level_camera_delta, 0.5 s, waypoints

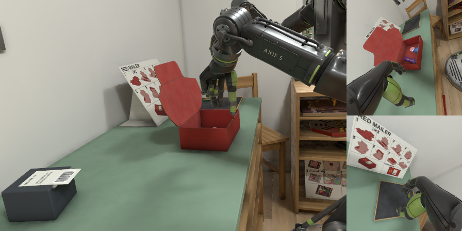R 207 86 1340, 0 100 1, -70 0 71, 43, tips 15 18 124, 23 76 125, 6 76 125, -10 40 66, -21 39 60. L 118 179 742, 2 100 0, 25 0 -97, 77, tips 14 -1 124, 24 -93 126, 7 -93 125, -10 -41 66, -21 -39 60. Base. Camera 1132, -2 25 97, 100 10 0

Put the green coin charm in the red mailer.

R505496593500543500501t500500500l500500500 L500500500500500500499t501501500i500500500r500500499l500500500 B500500500
